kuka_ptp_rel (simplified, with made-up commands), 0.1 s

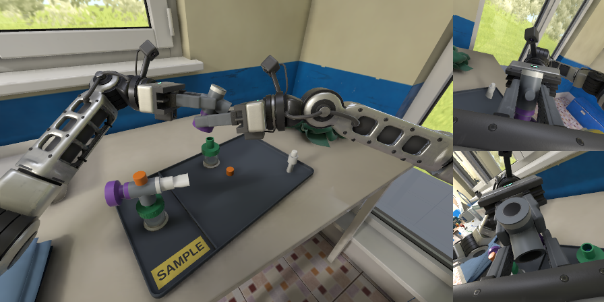R joints 64 60 -57 121 -82 28 5, 466 -71 946, 45 87 -22, 81 -50 -30, 42. L joints 67 8 -41 65 -53 80 -50, 469 -85 981, -39 -92 -6, -90 37 22, 28. Torso joints 227. Base. Head -15 36. Camera 125 -22 1116, 78 -21 -59, -26 -97 0

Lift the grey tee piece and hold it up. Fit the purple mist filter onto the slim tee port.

R: PTP_REL {A1 0.05, A2 0.04, A3 0.09, A4 -0.04, A5 0.18, A6 0.11, A7 -0.09}
R: GRIP(32.1)
L: GRIP(0.4)
